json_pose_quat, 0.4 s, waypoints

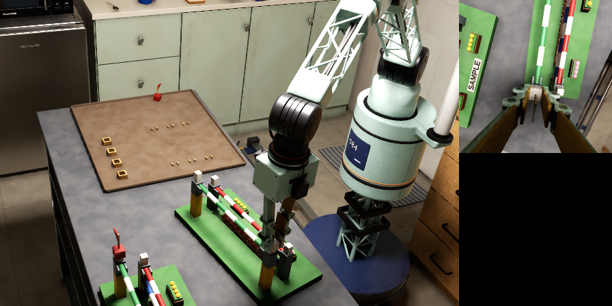R 806 526 188, 1 1 -100, -98 -21 -1, 23. Base. Camera 1380 1344 1122, -38 -72 -58, -91 41 9
{"arm": {"position": [0.806, 0.526, 0.188], "rotation": [0.006, -0.778, 0.628, -0.001], "gripper": 0.023}, "base": [0.000, 0.000, 0.000]}

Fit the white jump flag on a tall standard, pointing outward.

{"arm": {"position": [0.807, 0.526, 0.189], "gripper": 0.033}}
